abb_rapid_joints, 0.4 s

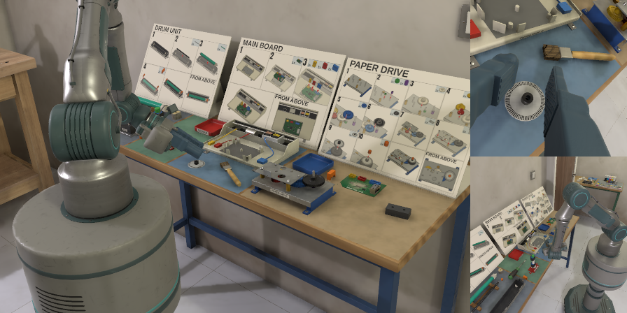R joints -20 45 127 -76 57 -20, 451 -59 46, 16 -81 -57, -94 -29 15, 34. Torso joints 219. Base. Camera -819 -651 741, 83 31 -46, 32 -94 -6
MoveAbsJ [-20.4,45.0,127.2,-75.5,57.0,-19.7], vmax, fine, tool0;
g_MoveTo 33.7;
Set_torso [219.4];
Set_base [0.0,0.0,0.0];

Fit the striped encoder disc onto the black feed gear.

MoveAbsJ [-20.3,48.4,125.8,-76.8,56.4,-17.4], vmax, fine, tool0;
g_MoveTo 17.6;
